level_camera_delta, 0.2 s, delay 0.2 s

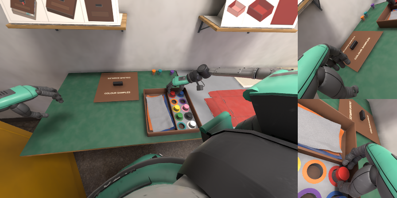R 190 501 448, -7 100 5, -98 -8 20, 35, tips 15 22 125, 24 72 126, 7 71 125, -10 40 66, -21 39 59. L -348 331 200, 11 97 21, -44 24 -87, 50, tips 15 -14 124, 21 -79 126, 4 -79 125, -13 -79 122, -28 -82 109. Base. Head -30 48. Camera 558, 4 80 61, 100 -5 0

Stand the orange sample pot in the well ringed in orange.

R499478500500500500501t500500500i500500500m500500500r500500500l500500500 L500500500500500500501t500500500i500500500m500500500r500500500l500500500 B500500500 E501500
